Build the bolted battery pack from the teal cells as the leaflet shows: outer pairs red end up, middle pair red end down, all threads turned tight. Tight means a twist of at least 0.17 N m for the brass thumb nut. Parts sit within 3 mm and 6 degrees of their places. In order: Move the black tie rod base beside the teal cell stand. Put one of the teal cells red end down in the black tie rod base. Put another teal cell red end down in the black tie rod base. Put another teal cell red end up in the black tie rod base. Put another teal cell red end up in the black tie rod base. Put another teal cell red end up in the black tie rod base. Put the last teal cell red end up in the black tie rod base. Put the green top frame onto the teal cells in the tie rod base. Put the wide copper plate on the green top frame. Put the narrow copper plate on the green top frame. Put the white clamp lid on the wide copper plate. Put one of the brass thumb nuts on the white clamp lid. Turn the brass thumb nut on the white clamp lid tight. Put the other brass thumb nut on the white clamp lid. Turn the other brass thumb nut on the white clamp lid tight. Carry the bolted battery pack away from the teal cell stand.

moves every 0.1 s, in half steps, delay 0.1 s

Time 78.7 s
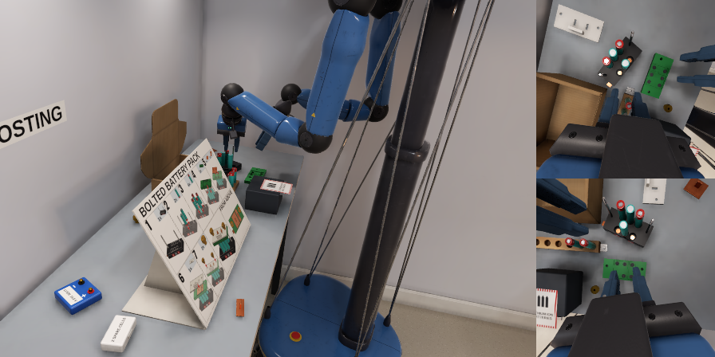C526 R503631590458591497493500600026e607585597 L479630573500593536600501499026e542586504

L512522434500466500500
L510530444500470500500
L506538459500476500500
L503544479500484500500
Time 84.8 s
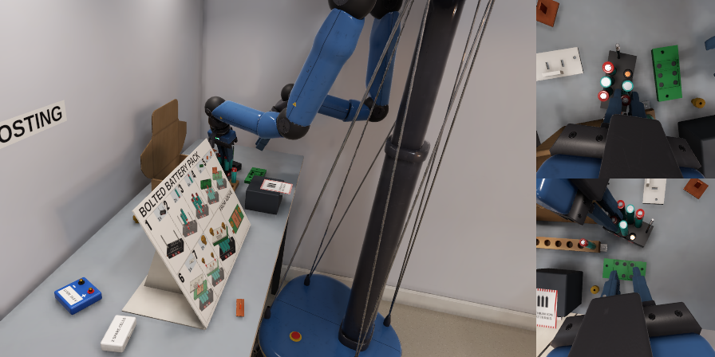C526 R503631590458591497493500600026e607585597 L474645586518593533586501449017e525582517

hold
hold
L500502500500500500510
L500502500500500500509
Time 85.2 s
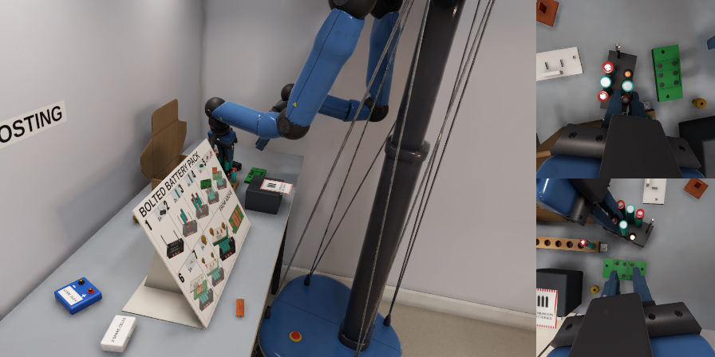C526 R503631590458591497493500600026e607585597 L474645586518593533586501449017e525582517

hold
L500500500
hold
L500490500
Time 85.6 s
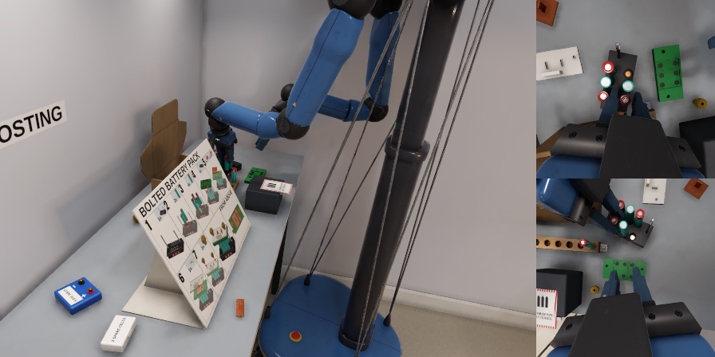C526 R503631590458591497493500600026e607585597 L474645586518593533586501449026e525582517

L500480500
L499468498500498500500
L498458496500494500500
L494450496502486499500
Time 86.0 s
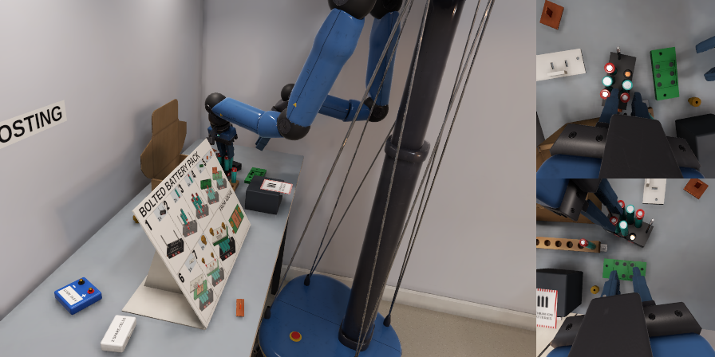C526 R503631590458591497493500600026e607585597 L474640586517593533587501450026e526582517

L487446493502474499500
L481446489502460499500
L477450485501452497500
L475454481502446499500
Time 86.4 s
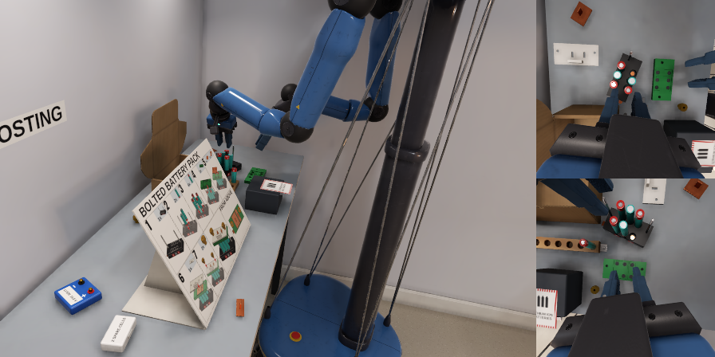C526 R503631590458591497493500600026e607585597 L471629584510592537596501472026e528583515

L472454480502442499500
L472454480502442499500
L471454481502442499500
L472454480503440501500
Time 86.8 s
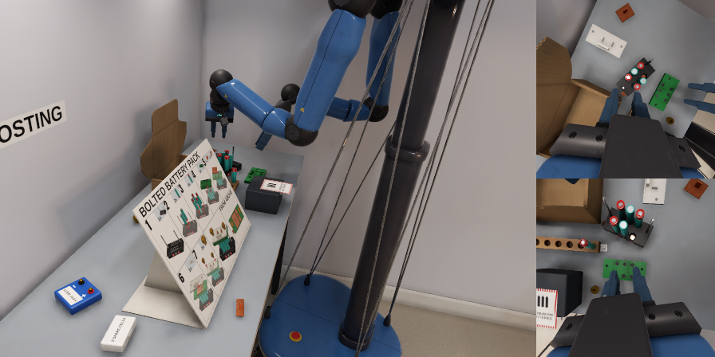C526 R503631590458591497493500600026e607585597 L465620580495592539600501510026e531584511

L471454479503440501500
L471454479503442501500
L471454479501444502500
L477460480500448500500
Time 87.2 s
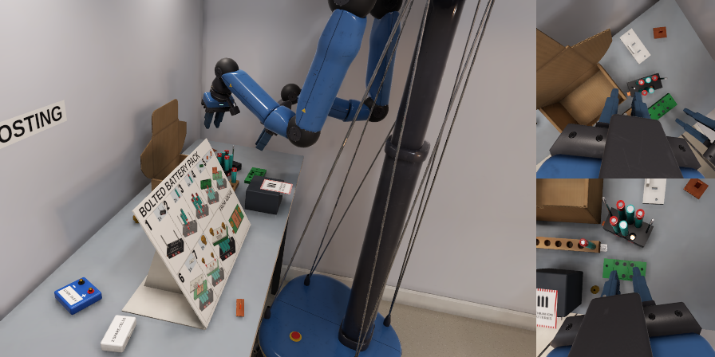C526 R503631590458591497493500600026e607585597 L458608575476591534582501557026e533584511

L480466483502456499500
L485476487503470501500
L492486493501482502500
L498494496
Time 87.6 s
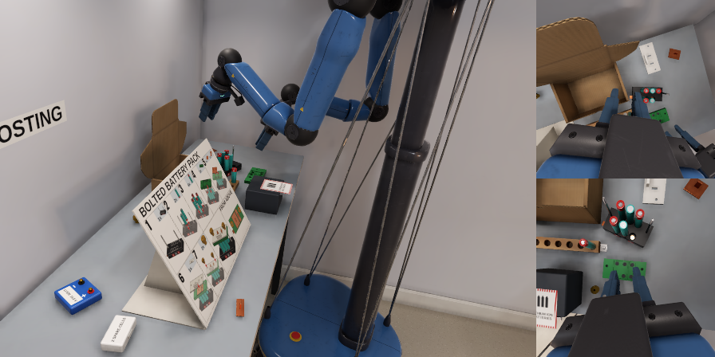C526 R503631590458591497493500600026e607585597 L455602572467590527564500577026e531584512

hold
L500500500
hold
B500499502
B502495512
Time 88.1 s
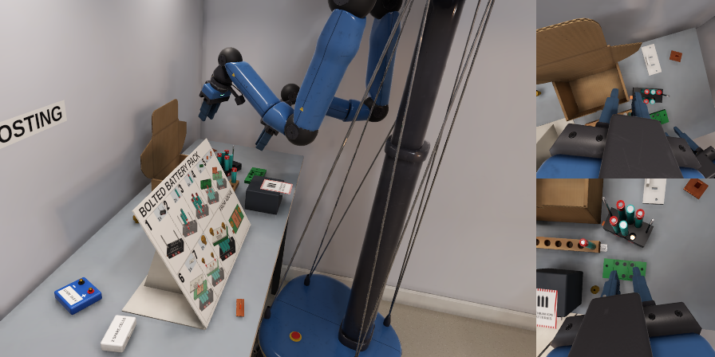C526 R503631590458591497493500600026e607585597 L454601571466590526561500579026e531584512

B506487528
B511479545
B513473556
B514472559
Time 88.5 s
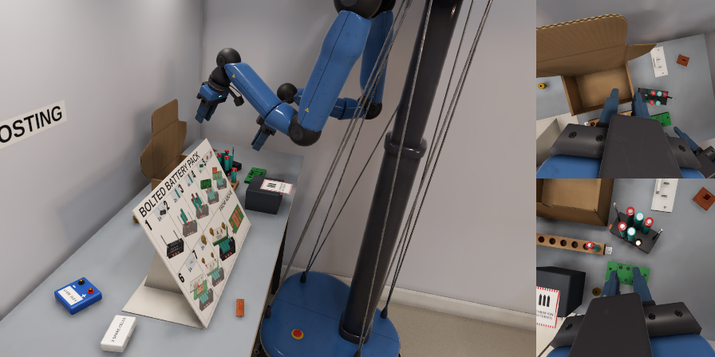C526 R499631588458590494485499599026e602585604 L452601565464590524555500584026e533584513

B513475554
B510481543
B505489526
hold
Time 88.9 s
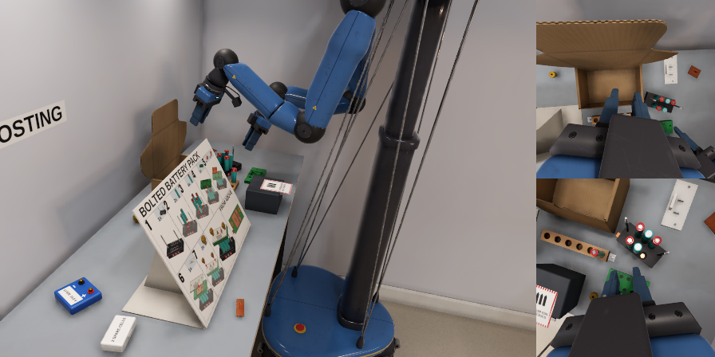C526 R491632587460591486468500595026e591585618 L449602556461591516540501592026e538584517

hold
L503496495500498500500
hold
L499500504
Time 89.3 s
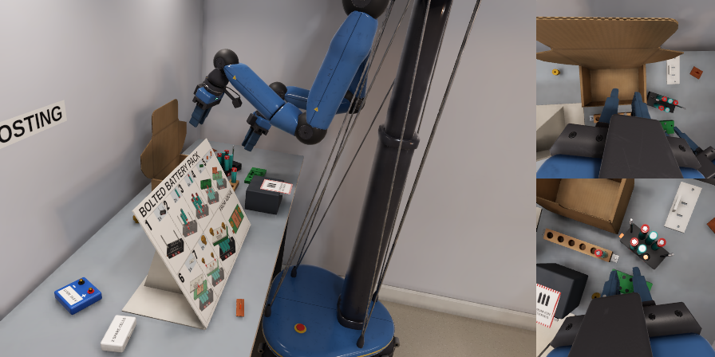C526 R491631584460591487468500595026e590585618 L449601554461590516538500592026e538584517

hold
hold
hold
hold
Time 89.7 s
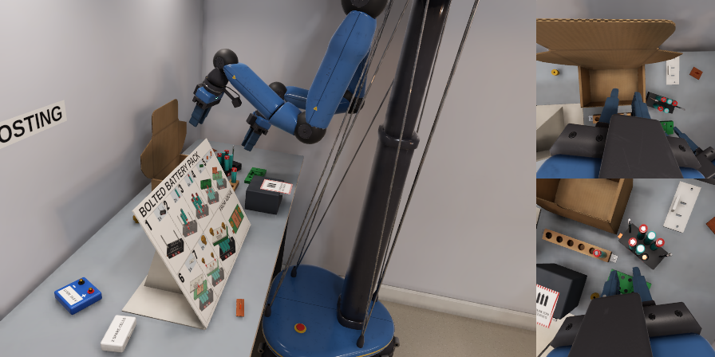C526 R491632586460591486468500595026e590585619 L449601555461591516538500592026e538584517

hold
R499500496500496500500
R496502491500490498500
R492506483502484498500
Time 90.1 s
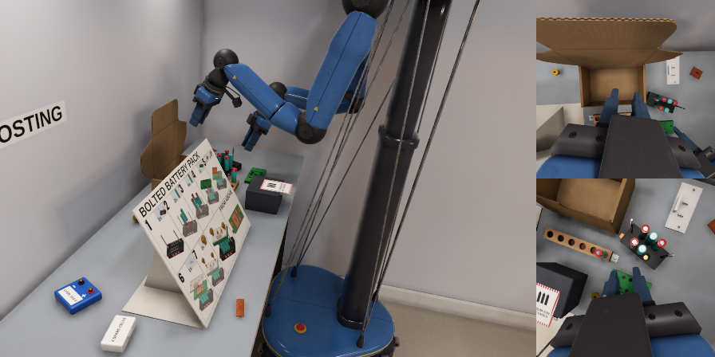C526 R491632584460591486466500594026e590585619 L449601554461590516538500592026e538584517

R491508475502478498500
R489510468501470496500
R486510462501466496500
R488510462501466496500
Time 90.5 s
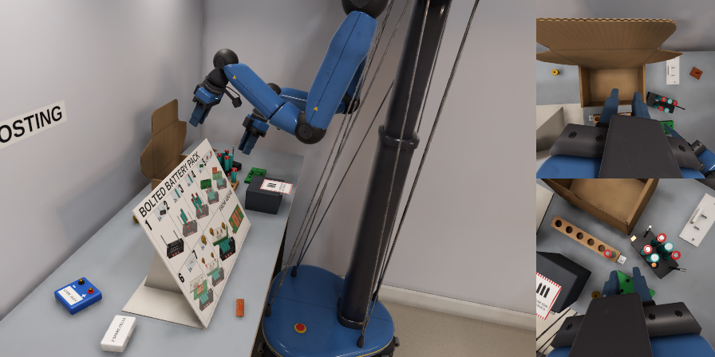C526 R489633580465592481451500587026e585586617 L449601554461591516538500592026e538584517

R488510464504466497500
R489510468504468497500
R490508471502474498500
R494506481502482498500
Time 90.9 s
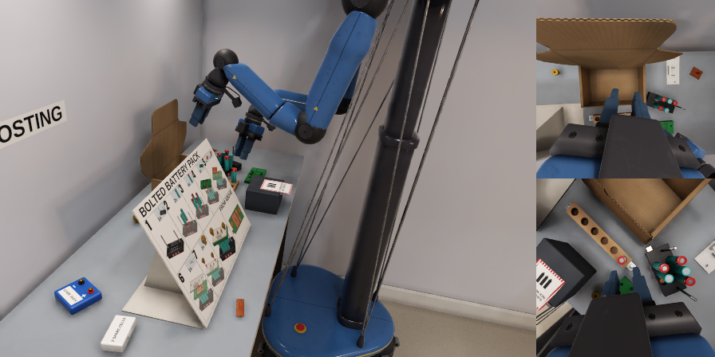C526 R486636571474593474429500571026e577586614 L449601554461591516538500592026e538584517

R496502489500488498500
R499502494500494500500
hold
hold
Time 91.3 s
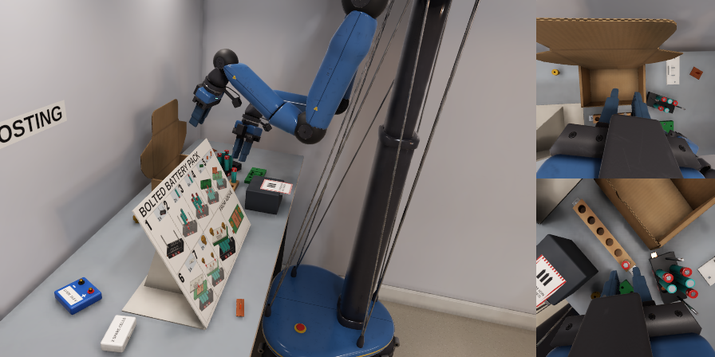C526 R485637568477593473424500565026e573586613 L449601554461591516538500592026e538584517

hold
hold
R498506498
R495516495
R492528491
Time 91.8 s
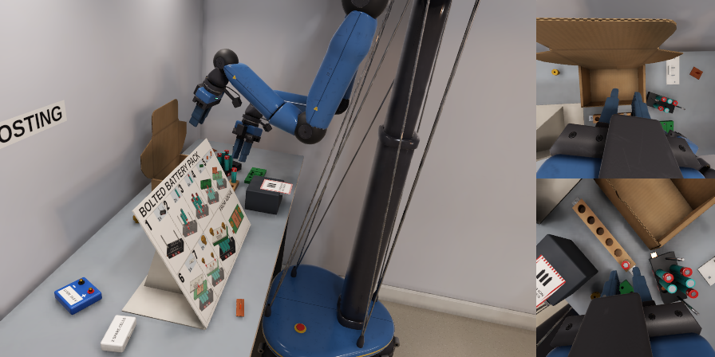C526 R485637568476593473424500565026e573586613 L449601554461591516538500592026e538584517

R490536490500500498500
R490536490
R492530491
R495520495
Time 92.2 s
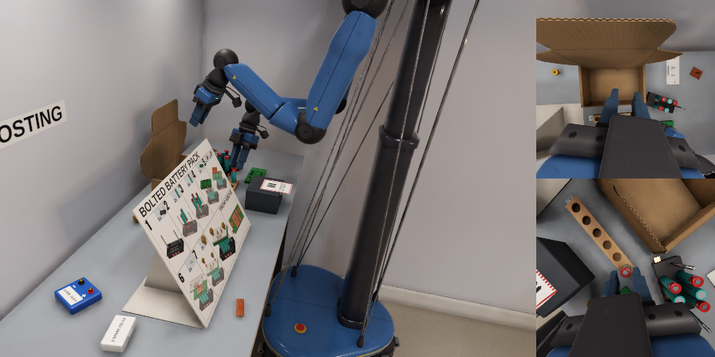C526 R483645566477594473424501565026e570586612 L449601554461591516538500592026e538584517

R497512496
hold
hold
hold
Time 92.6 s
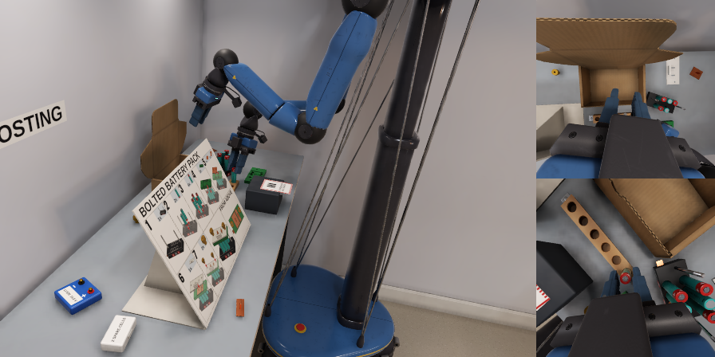C526 R482648565477593473424501565026e569586611 L449601554461591516538500592026e538584517

hold
hold
R500500500500500500487
hold
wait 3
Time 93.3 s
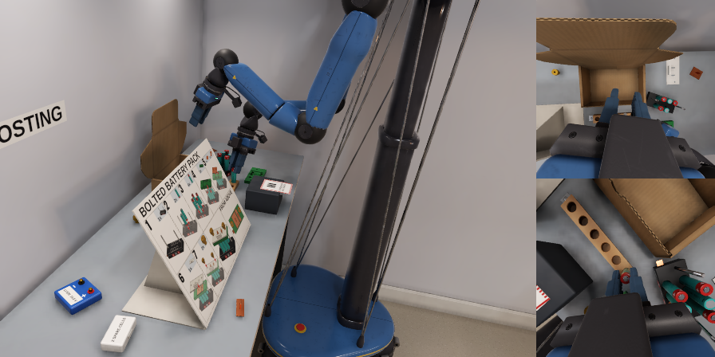C526 R482648565477593473424500565017e569586611 L449601554461591516538500592026e538584517

hold
R500494500500500500495
R500486500
R502472502
R505456503
R513450512
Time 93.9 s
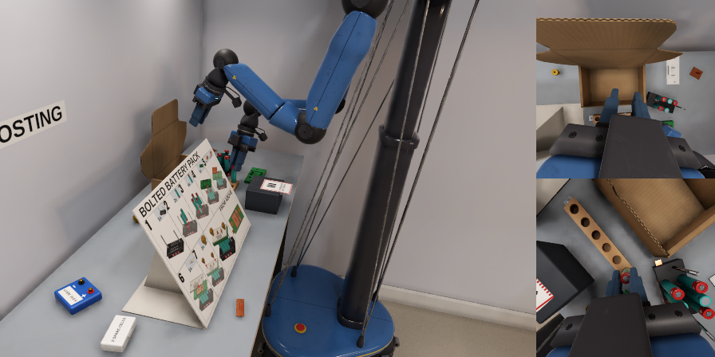C526 R482645565477593473424500565017e569586611 L449601554461591516538500592026e538584517

R521454524500496500500
R529466541500494500500
R532482563500490500500
R520494576500488500500
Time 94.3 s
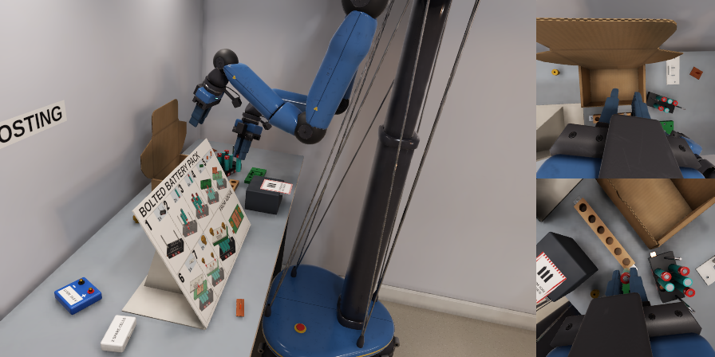C526 R486635571478593472423500563017e575586613 L449601554461591516538500592026e538584517

R501500582500488500500
R479504578502488500500
R462508565502488500500
R459514547502492500500
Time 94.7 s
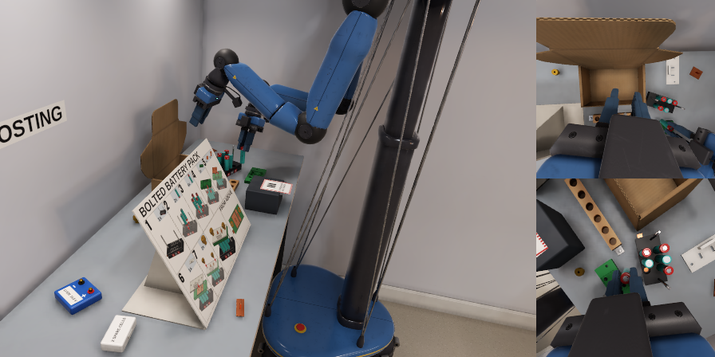C526 R487635588480593470417500556017e577586615 L449601555461590516538500592026e538584517

R466518532502496500500
R481518516500498500500
R493514506
R498508500
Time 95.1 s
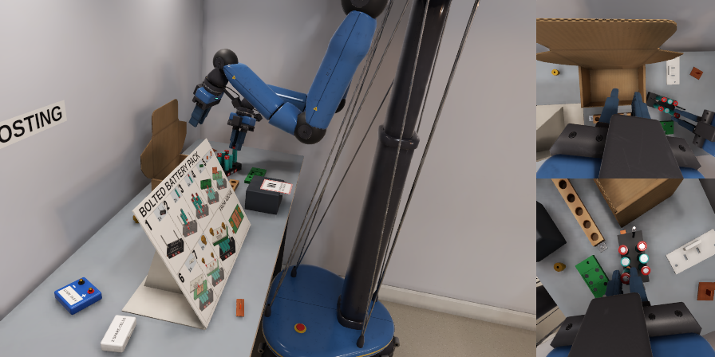C526 R480638596482594469414501552017e570586614 L449601554461591516538500592026e538584517

hold
hold
R500500500
hold
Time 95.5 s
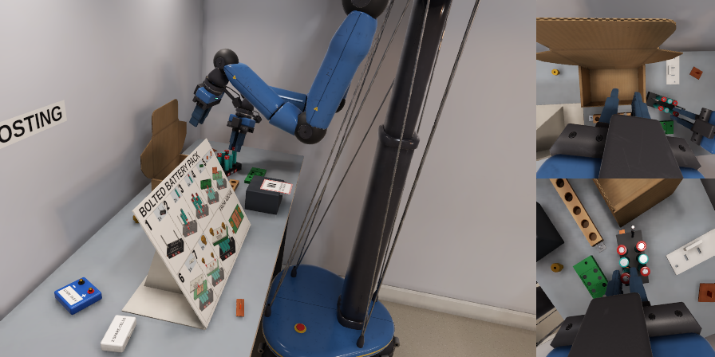C526 R479639596482594469414501552017e570586615 L449601554461590516538500592026e538584517

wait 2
R502500500
R500504500500500502500
R500506498
R500508498500500502500
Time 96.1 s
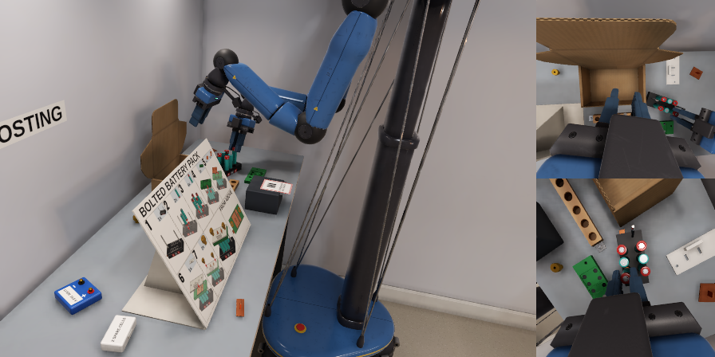C526 R479640596482593470414500552017e570586615 L449601554461591516538500592026e538584517

R500508498
R500508498500500502500
R500508498
R500510500
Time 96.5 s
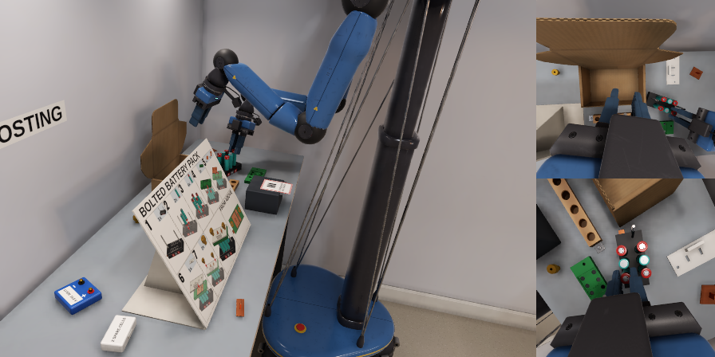C526 R479642595480593470414499552017e571586614 L449601554461591516538500592026e538584517

R500510500
R500510500
R500508500
R500506500
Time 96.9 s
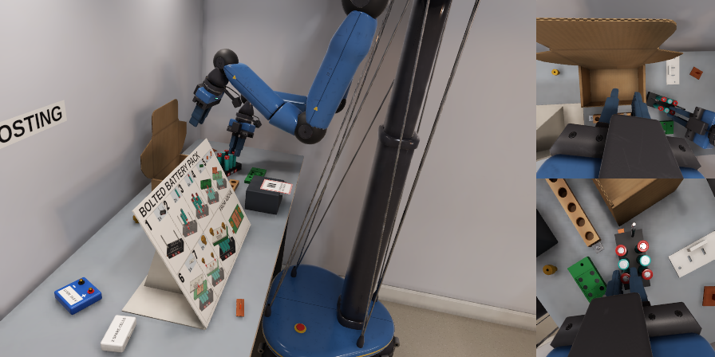C526 R479644595480593470414499552017e571586614 L449601554461591516538500592026e538584517

R500504500
hold
hold
R500502500500500500510
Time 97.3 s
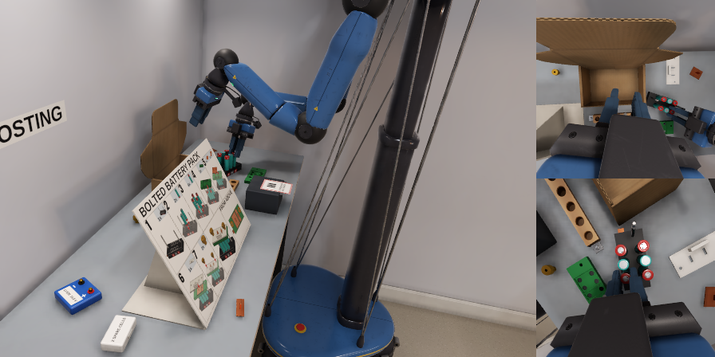C526 R479645595480593470414499552017e570586614 L449601554461590516538500592026e538584517

R500502500500500500509
hold
hold
hold
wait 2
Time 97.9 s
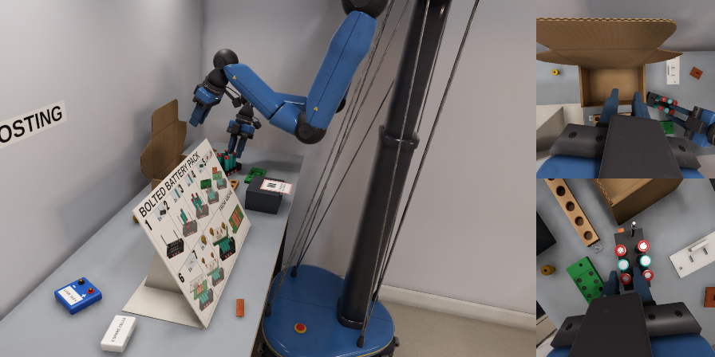C526 R479645595480593470414499552027e570586614 L449601554461591516538500592026e538584517

R502492500
R502480500
R504466499500498500500
R510456498500496500500
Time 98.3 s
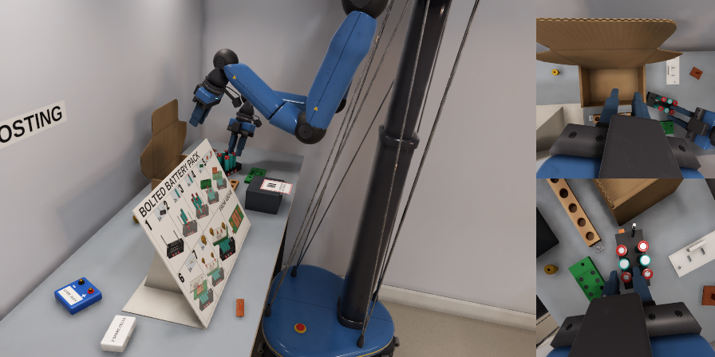C526 R479642595480593470414499552026e571586614 L449601554461591516538500592026e538584517

R527458492500488500500
R546470486500480498500
R564496483502474498500
R576522480502470498500
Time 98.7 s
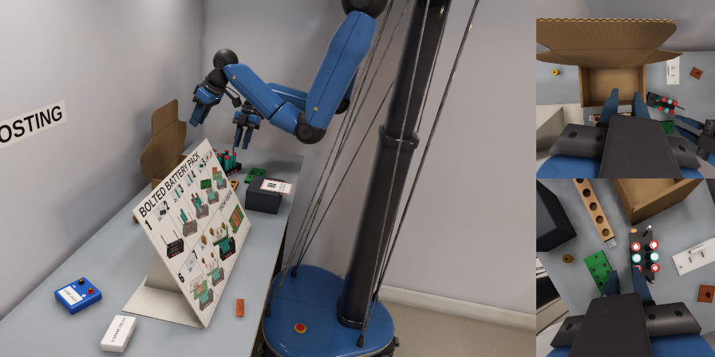C526 R487635593484593468409499542026e575586615 L449601554461591516538500592026e538584517

R572540483502472498500
R558546486500476498500
R539540490500482498500
R522528496500490498500
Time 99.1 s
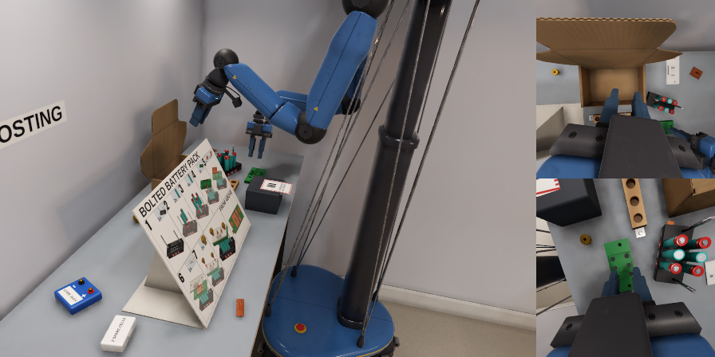C526 R501644590492594466403500523026e585586615 L449601554461590516538500592026e538584517

R510514498
hold
R500500500
hold
hold
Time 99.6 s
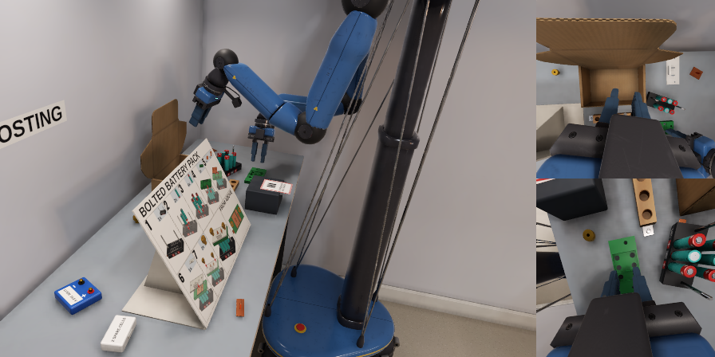C526 R503646589494594466402501520026e586586615 L449601554461591516538500592026e538584517

R500502500500500500540
R500504498500500500540
R500508498500500500540
R500512498500500500540
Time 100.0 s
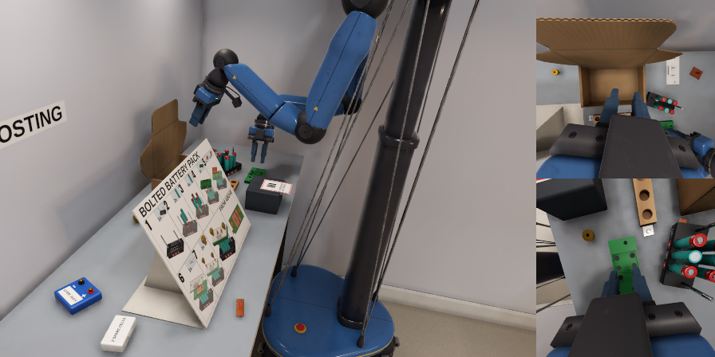C526 R503647589494594466402501520026e586586615 L449601554461591516538500592026e538584517

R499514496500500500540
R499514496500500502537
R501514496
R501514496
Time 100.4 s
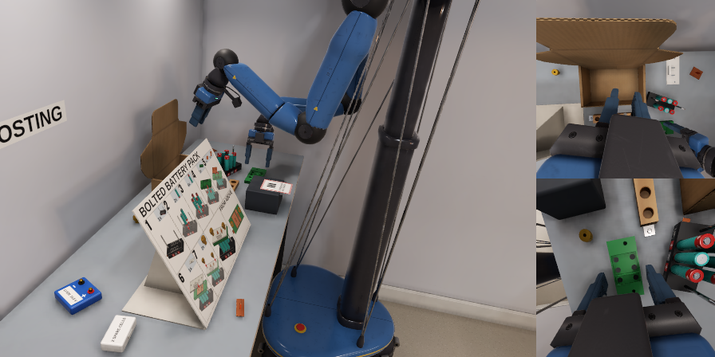C526 R503650589493594466402500520077e586586615 L449601554461591516538500592026e538584517

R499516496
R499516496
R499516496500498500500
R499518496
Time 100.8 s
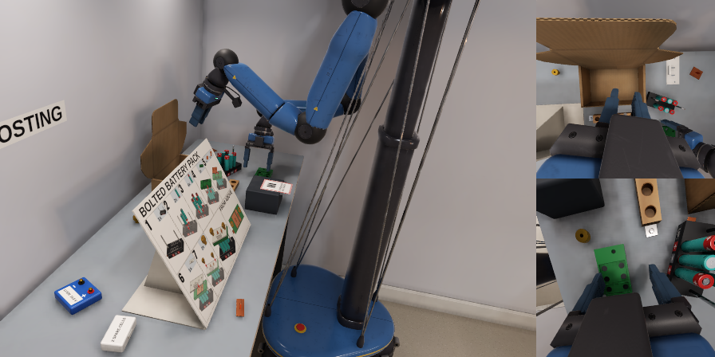C526 R503654588493594466402500520080e585586615 L449601554461591516538500592026e538584517

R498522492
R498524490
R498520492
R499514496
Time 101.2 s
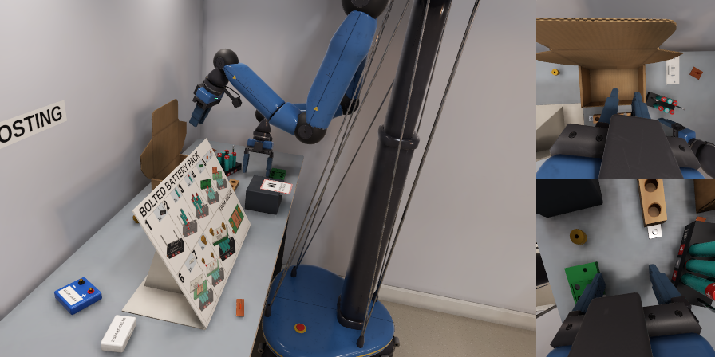C526 R502659586493594466402500519080e584586615 L449601554461591516538500592026e538584517

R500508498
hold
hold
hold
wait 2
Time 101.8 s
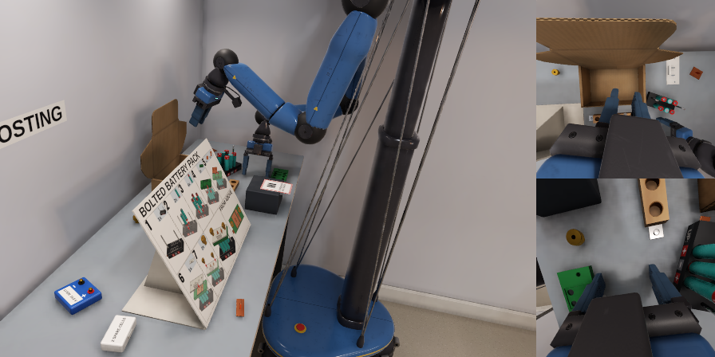C526 R502660586493594466402500519080e583586615 L449601554461591516538500592026e538584517

hold
R500490500
R502480500
R509466502
R517454505
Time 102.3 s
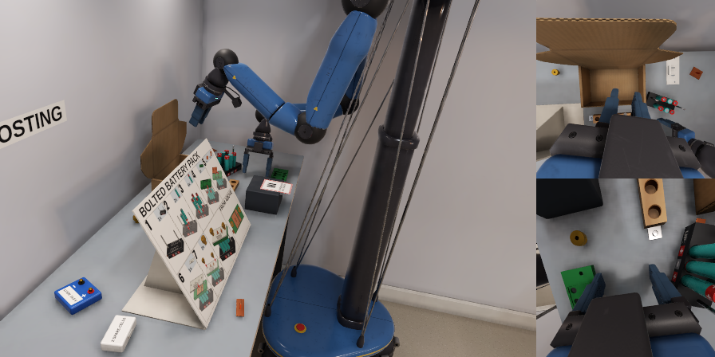C526 R503657586493594466402500519080e584586615 L449601554461591516538500592026e538584517

R530448508
R546448513500498500500
R561460518
R570476520500498498500
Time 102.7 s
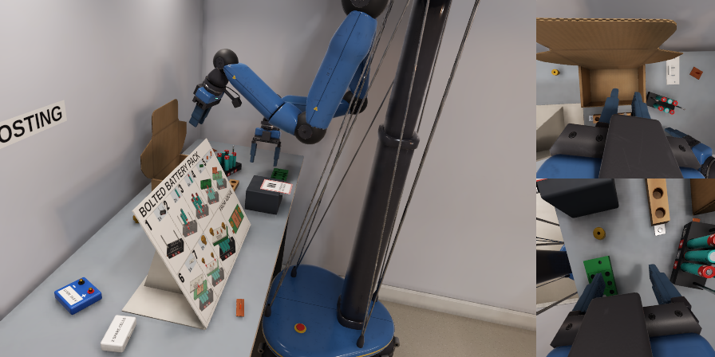C526 R510646588493594466402500519080e592585616 L449601554461591516538500592026e538584517

R568492521500496498500
R559504516
R541510512
R524512507
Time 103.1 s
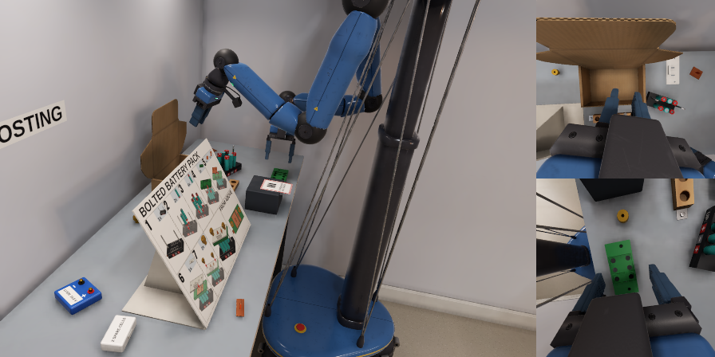C526 R524645592495594466401500517080e606582616 L449601554461590516538500592026e538584517

R509508502
hold
hold
hold
hold
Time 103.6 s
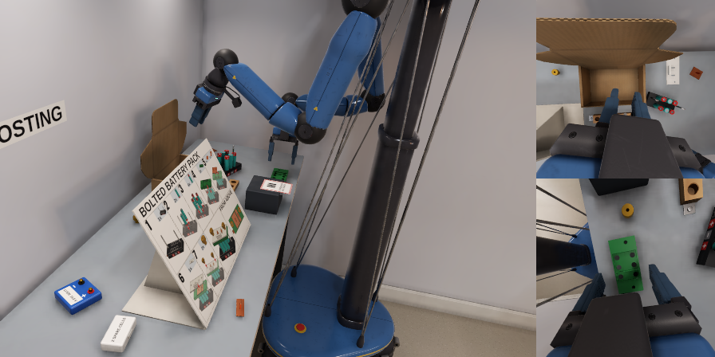C526 R526646593495594466401501517080e608581616 L449601554461591516538500592026e538584517

R502508498
R501520496
R498536490
R497546486500498500500
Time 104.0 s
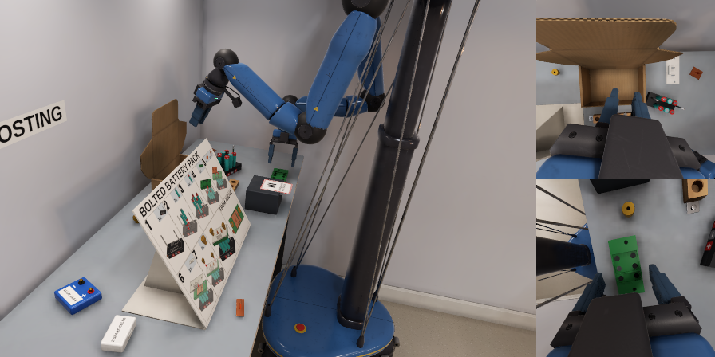C526 R526649592495594466401501517080e608581616 L449601554461590516538500592026e538584517

R497544486
R498536488
R498526492
R499516494
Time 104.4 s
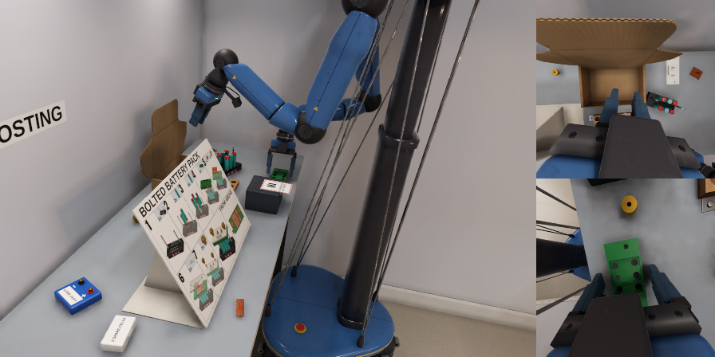C526 R526659589495594466401501516080e605582618 L449601554461591516538500592026e538584517

hold
hold
hold
R500500500
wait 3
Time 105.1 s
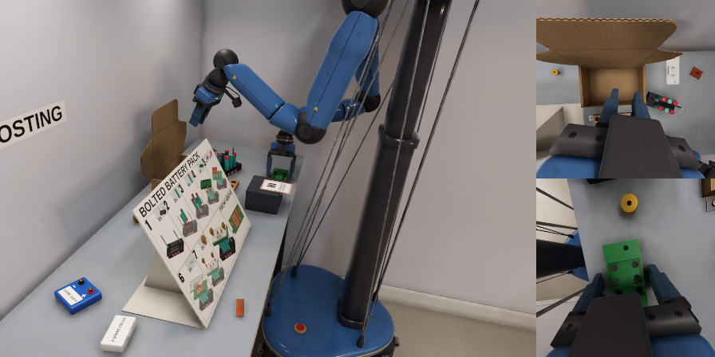C526 R525660589495594466401501516080e604582618 L449601554461591516538500592026e538584517

R500500500500500502472
hold
R502500500500500500500
hold
hold
